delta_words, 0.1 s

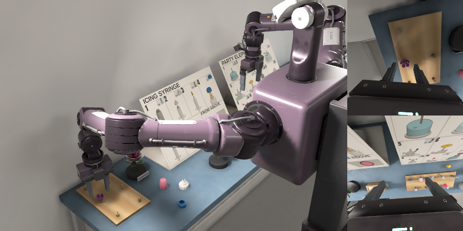R 318 725 1522, 0 100 0, 70 0 72, 110. L -283 857 986, 1 100 0, 87 -1 49, 47. Base. Camera 922, -2 50 87, 100 3 0

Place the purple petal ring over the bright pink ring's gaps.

R right 0 L down 13 tipaway 0 close 8 B500500500
